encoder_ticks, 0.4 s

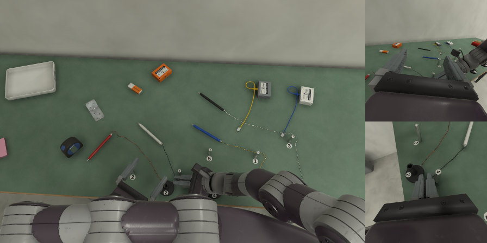R joints -58 58 68 37 -47 -42 -165, 230 293 871, -7 81 -58, 100 9 0, 8. L joints 110 78 2 123 -120 -74 156, 192 367 1035, 97 -23 -7, -23 -97 -6, 94. Torso joints 866. Camera -10 176 1922, 40 15 -90, 33 -94 -2
1389,2712,2827,2465,1513,1564,171,8,3305,2938,2073,3447,683,1211,3823,94,866

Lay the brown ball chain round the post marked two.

1393,2579,2873,2541,1502,1571,183,9,3295,2892,2112,3527,863,1238,3752,53,866
